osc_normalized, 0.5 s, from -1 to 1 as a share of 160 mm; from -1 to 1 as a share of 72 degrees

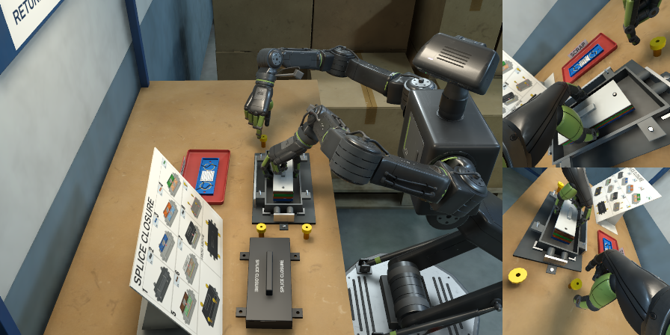R 521 -204 71, 1 0 -100, 33 94 0, 38, tips 15 11 124, 15 83 125, 7 44 74, -10 40 66, -21 39 60. L 463 -2 50, 0 2 -100, -100 -1 0, 55, tips 14 -10 124, 24 -79 125, 7 -79 126, -10 -43 56, -22 -42 51. Base. Camera 491 1135 996, 4 -78 -63, -100 -3 -2

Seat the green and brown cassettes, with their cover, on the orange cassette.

[-0.002, 0.000, 0.001, 0.000, 0.000, 0.000, 0.21, 0.000, 0.000, 0.000, 0.000, 0.000, 0.000, 0.000, 0.000, 0.000, 0.000, 0.000, 0.000, 0.000, 0.000, 0.000, 0.000, 0.000, 0.000, 0.000, 0.000, 0.000, -0.30, 0.006, 0.004, 0.000, 0.001, -0.023, 0.000, 0.000, -0.030, 0.001, 0.002, 0.016, 0.042, 0.002, 0.011, 0.021, 0.000, 0.000, 0.000]
